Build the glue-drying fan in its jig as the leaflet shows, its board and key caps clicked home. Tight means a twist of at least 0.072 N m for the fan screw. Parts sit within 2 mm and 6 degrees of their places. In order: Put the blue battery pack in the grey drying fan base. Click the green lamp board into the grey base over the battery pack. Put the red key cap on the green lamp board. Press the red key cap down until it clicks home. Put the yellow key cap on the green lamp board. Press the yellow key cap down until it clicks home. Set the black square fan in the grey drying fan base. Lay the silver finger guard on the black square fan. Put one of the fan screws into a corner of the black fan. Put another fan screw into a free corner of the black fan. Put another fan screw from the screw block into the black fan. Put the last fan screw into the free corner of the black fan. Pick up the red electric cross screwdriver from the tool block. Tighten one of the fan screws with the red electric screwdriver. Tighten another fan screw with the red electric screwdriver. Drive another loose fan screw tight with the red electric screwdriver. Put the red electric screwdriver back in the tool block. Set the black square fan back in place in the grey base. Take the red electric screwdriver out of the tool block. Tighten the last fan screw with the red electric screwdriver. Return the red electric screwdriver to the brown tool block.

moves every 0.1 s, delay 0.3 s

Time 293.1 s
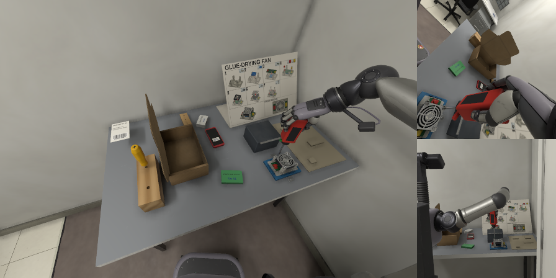C549 R571591338502598519401500511036t512513604i518562605m503562605r489562602e604549258 E502550

hold
R500504500500501500500
R500504500
hold
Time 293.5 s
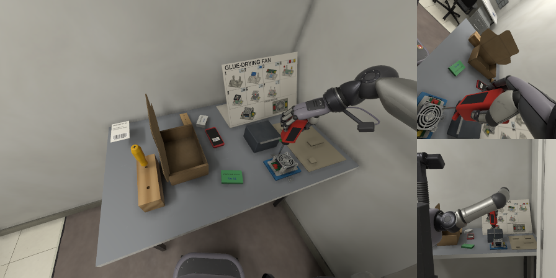C549 R571591338503598518401500512036t512513604i518562605m503562605r489562602e604549258 E502550

hold
R499503501499501500500
hold
R499499500500500500500t505530492r500494498
